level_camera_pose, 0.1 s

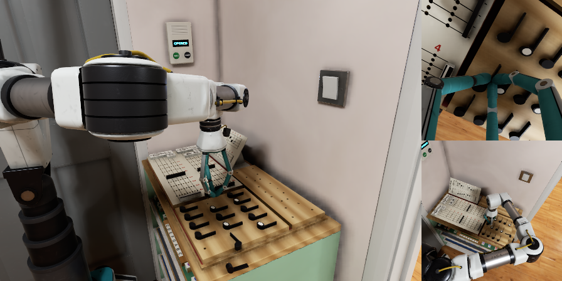R -10 406 657, 0 100 0, 41 0 -91, 0, tips 0 -7 199, 4 4 199, -4 3 199. Base. Camera 1249, -2 34 94, 100 5 0
R497601414500600500541500409000t500500500i500500500m500500500 B500500500

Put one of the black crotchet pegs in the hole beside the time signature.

R497601416500600500537500407014t500516494i483489491m518488491
